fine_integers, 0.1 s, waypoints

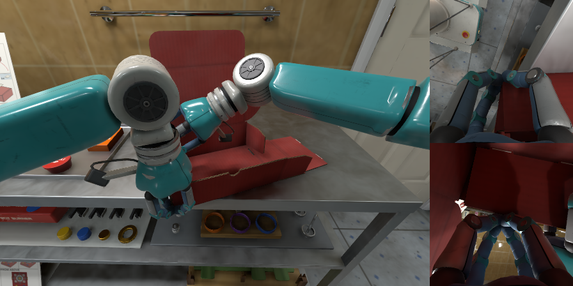R 459 105 851, -13 83 -54, -90 13 42, 2, tips 0 -8 123, 5 0 123, 0 8 123, -7 0 124. L 366 74 777, 1 -2 -100, 45 89 -1, 3, tips 0 10 121, 4 0 119, 0 -7 119, -26 0 121. Base. Head 0 34. Camera 165 0 1056, 82 0 -57, 0 -100 0
45895,10473,85122,-13811,20159,12056,200,0,-751,12266,522,0,12314,0,790,12339,-736,0,12369,36593,7396,77651,7287,30392,-222,314,0,1001,12052,420,0,11854,0,-653,11923,-2553,0,12105,0,0,0,-8,6002

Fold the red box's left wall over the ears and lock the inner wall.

45754,10421,84888,-13754,20205,12018,0,0,-443,12076,222,0,12114,0,245,12043,-151,0,12079,36613,7491,77930,7170,29874,-488,0,0,-1069,10568,-2167,0,9564,0,2030,9532,353,0,10420,0,-1,5,-44,5986
